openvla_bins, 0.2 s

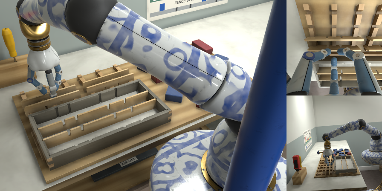R -284 -16 924, 0 80 60, 100 0 0, 21, tips 0 -19 146, 16 9 146, -16 9 147. Base. Camera 1427, 0 -80 -60

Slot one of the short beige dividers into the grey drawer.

128 130 130 128 128 128 37 128 128 128 128 128 128 128 128 128 128 128 128
